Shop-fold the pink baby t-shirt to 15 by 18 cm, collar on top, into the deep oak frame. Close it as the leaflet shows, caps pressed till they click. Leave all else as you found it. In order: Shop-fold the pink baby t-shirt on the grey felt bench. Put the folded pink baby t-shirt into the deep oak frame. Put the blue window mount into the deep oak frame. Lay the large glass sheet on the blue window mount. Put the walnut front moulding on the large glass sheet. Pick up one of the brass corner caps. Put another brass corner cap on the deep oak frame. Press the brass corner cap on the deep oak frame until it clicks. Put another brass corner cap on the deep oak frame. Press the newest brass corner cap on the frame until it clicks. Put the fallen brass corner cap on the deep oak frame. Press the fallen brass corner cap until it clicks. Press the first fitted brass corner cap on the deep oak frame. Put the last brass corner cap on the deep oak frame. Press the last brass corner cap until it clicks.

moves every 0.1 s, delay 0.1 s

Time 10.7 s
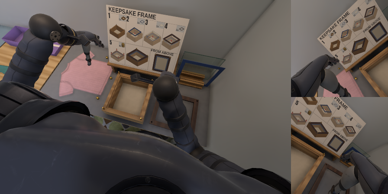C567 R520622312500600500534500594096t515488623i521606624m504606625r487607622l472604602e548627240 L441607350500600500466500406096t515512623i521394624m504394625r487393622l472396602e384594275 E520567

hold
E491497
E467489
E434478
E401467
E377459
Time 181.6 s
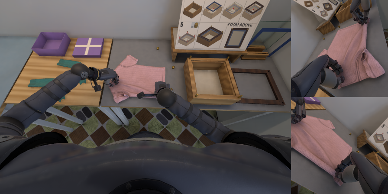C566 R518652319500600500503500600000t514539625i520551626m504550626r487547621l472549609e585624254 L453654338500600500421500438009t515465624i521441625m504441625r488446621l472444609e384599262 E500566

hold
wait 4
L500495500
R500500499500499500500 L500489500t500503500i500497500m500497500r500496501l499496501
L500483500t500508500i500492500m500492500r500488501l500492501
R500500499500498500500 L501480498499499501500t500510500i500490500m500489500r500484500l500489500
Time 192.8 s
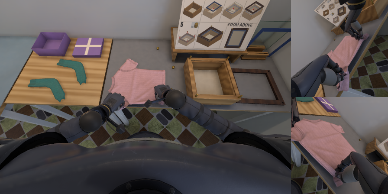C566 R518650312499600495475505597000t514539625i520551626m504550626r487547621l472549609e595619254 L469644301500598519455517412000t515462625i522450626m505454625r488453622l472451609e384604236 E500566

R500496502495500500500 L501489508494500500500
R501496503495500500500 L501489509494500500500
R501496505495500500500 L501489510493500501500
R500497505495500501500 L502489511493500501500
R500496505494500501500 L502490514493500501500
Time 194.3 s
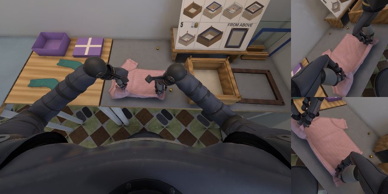C566 R519646319498593463475535590000t514539625i520551626m504550626r487547621l472549609e588618269 L472633324497598479455480413000t515462625i522450626m505454624r488453622l472451609e397607271 E500566

R501502507494500500500 L502506520492500500500
R500502507494500500500 L502507519493500501500
R499502506494500501500 L502509518493500501500
R500503505494500501500 L502511516493500500500
R501503505494500500500 L502511515493500500500
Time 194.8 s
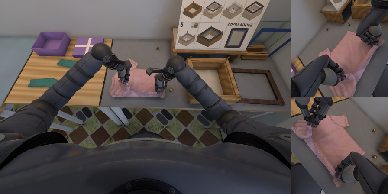C567 R519647322496588453474545585000t514539625i520551626m504550626r487547621l472549609e585617273 L474637334496594465455467417000t515462625i522450626m505454624r488453622l472451609e404606280 E500566

R500503505495500500500 L502512514493500500500
R500504504495500500500 L502513512494500501500
R500504503495500500500 L502512511494500501500
R500503503495500500500 L501511509495500501500
R500502502 L500507505497500500500
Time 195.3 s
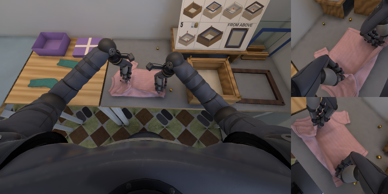C566 R519649324496583444474553580000t514539625i520551626m504550626r487547621l472549609e582616277 L474644340496588453456456422000t515462625i522450626m505454624r488453622l472451609e411605286 E500566

hold
hold
hold
hold
hold
hold
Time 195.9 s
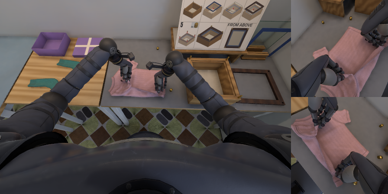C566 R519649325496582443474555580000t514539625i520551626m504550626r487547621l472549609e582616278 L474645341496588452455455422000t515462625i522450626m505454624r488453622l472451609e412605287 E500566

hold
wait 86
R500501501498500501500 L501505503497500500500
R500503502496500501500 L501510506495500500500
R500504503496500500500 L501511506495500501500
R500504502496500500500 L500510505496500501500
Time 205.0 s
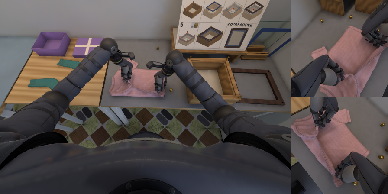C566 R519650325496580440474557578000t514539625i520551626m504550626r487547621l472549609e581616278 L475647342496586449455452424000t514462625i522450626m505454624r488453622l472451609e414605289 E500566

R500503501497500500500 L501509503496500500500
R501502501497500500500 L500508502497500500500
L500504501498500500500
R500501500
L500500500
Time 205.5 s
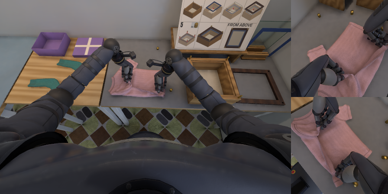C566 R519651326496577436474561575000t514539625i520551626m504550626r487547621l472549609e580615280 L475651343495582443456447428000t514462625i522450626m505454624r488453622l472451609e417605291 E500566

hold
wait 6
R500499501t502515495i500491497m500497498r500501500l500501500
R500498502t502505497i501500499m500504499r500508501l499508501
R500498503t501492499i500511501m500511500r499516501l499515501
R500499503t501487500i500516500m500515500r500517500l500516500
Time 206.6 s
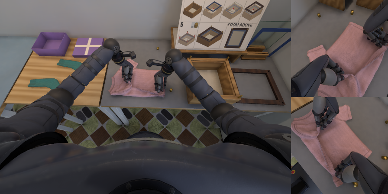C566 R519651326496577436474561575000t514539625i521551626m504551626r487549621l472551610e579615280 L475651343495582443456447428000t514462625i522450626m505454624r488453622l472451609e417605291 E500566

R500499503t501486500i500517500m500512500
R500498503t500492501m500508500r501507500l501506499
R500498503t500498500i500504499l501505499
R500498503r500502500
R500498502l500502500
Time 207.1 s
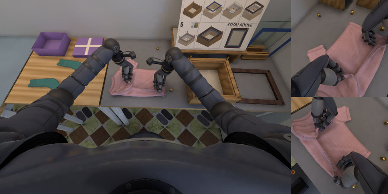C566 R519650328496577436474561575027t515525625i521568626m504567625r488567622l472568609e579615281 L475651343495582443456447428000t514462625i522450626m505454624r488453622l472451609e417605291 E500566

R500499502
hold
hold
hold
hold
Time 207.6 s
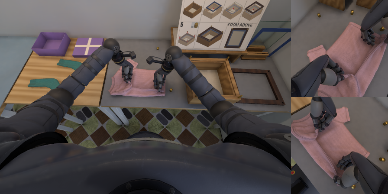C566 R519650329496577436474561575026t515526624i521567626m504568625r487568622l472570609e579614282 L475651343495582443456447428000t514462625i522450626m505454624r488453622l472451609e417605291 E500566

hold
hold
hold
R501499500
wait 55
R500500500502500500500
R500500499504500500500
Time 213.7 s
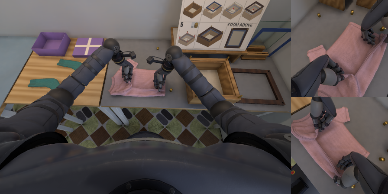C566 R519649329496577436474561575026t515526624i521567626m504568625r487568622l472570609e579614282 L475651343495582443456447428000t514462625i522450626m505454624r488453622l472451609e417605291 E500566

R500500499506500500500
R500500499507500499500
R501499498509500499500
R501499498510500500500
R501500498511500500500
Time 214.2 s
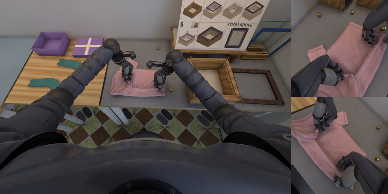C567 R519650328497585447474550582026t515526624i521567626m504568625r487568622l472570609e582615279 L475651343495582443456447428000t514462625i522450626m505454624r488453622l472451609e417605291 E500566

R500500498511500499500
R500500497510500499500
R500500498510500499500
R501500498511500499500
R501500498511500500500
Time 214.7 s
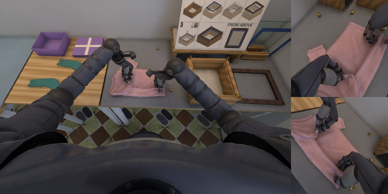C566 R519650328498594465475533591026t515526624i521567626m504568625r487568622l472570609e586617273 L475651343495582443456447428000t514462625i522450626m505454624r488453622l472451609e417605291 E500566

R501500497510500500500
R501500498510500499500e509500490
R500501498511500499500
R500501498511500499500
R501501497510500499500
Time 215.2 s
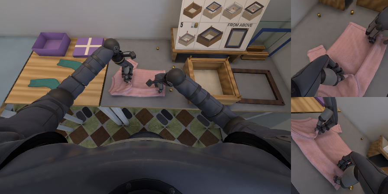C567 R520650328499599484475515596026t515526624i521567626m504568625r487568622l472570609e590618267 L475651343495582443456447428000t514462625i522450626m505454624r488453622l472451609e417605291 E500566

R500500498510500500500
R500501503509500500500
R501503509507500499500
R502504517
R501503523
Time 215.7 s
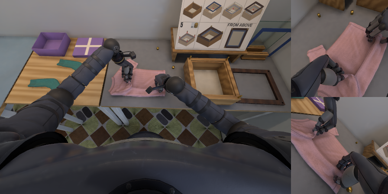C566 R520651331500600500475500597026t515526624i521567626m504568625r487568622l472570609e592618262 L475651343495582443456447428000t514462625i522450626m505454624r488453622l472451609e417605291 E500566

R501495521
R501487515
R500483509
R500484504
R500488502
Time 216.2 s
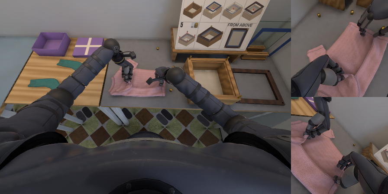C566 R521647339500600500475500597026t515526624i521567626m504568625r487568622l472570609e590617268 L475651343495582443456447428000t514462625i522450626m505454624r488453622l472451609e417605291 E500566

R501492502
R500496501
hold
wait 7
L500499501t502483494i498510496m500502499l500499500
L500499503t501492497i499502499m499494501r499493501l498493501
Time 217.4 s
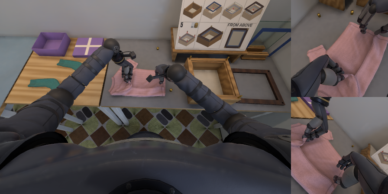C566 R521644340500600500475500597026t515526624i521567626m504568625r487568622l472570609e590616270 L475651343495582443456447428000t514462625i522450626m505454624r488453622l472451609e417605291 E500566

L501499504t501506499i499489501m499483501r499480502l499484501
L501499503t501514499i499482500m500479501r499480500l500480500
L500499503t501517500i499483500r501488499l501487499
L499498503t500511500i500489499m500490500r501493498l500491499
L500498503t500504500i500497499m500496500l501496499
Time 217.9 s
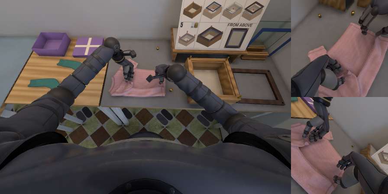C566 R521644340500600500475500597026t515526624i521567626m504568625r487568622l472570609e590616270 L475651345495582443456447428023t515472624i521434626m504435625r487434622l472432610e418604292 E500566

L500499503
L500499503l501499500
L500499503
L500499502
hold
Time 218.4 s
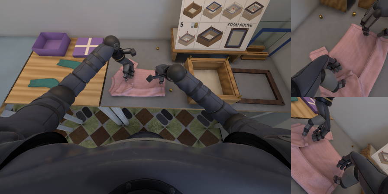C566 R521644340500600500475500597026t515526624i521567626m504568625r487568622l472570609e590616270 L475650347495582443456447428030t515476624i521431625m504431625r488430621l472428609e419604293 E500566

hold
L500499506
L500497512
L501494518501500500500
L501492520503501500500
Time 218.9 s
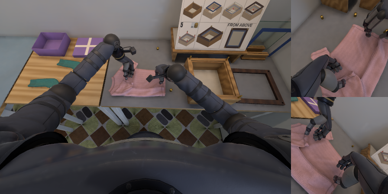C566 R521644340500600500475500597026t515526624i521567626m504568625r487568622l472570609e590616270 L475650349495582443456447428030t515476624i521431625m504431625r488430621l472428609e420603295 E500566

L501489516507502499500
L500486511511503498500
L499484508513504498500
L500485507513504497500
L501488505511503498500
